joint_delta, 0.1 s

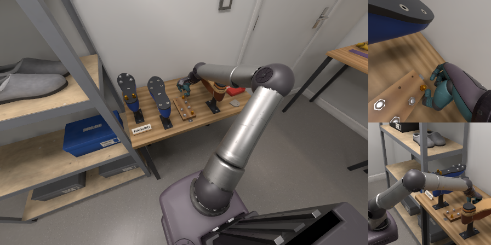R joints 58 48 55 88 -28 31 -20, 623 -144 55, 0 1 -100, 96 28 0, 14, tips 17 26 107, 17 68 108, 6 43 75, -10 40 66, -21 39 60. Torso joints 508. Base. Camera 10 122 627, 56 -25 -79, -40 -91 0

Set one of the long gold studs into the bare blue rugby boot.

R521549549473495549396499t500501499i500500500m500500500r500499499l500500500 B500500500
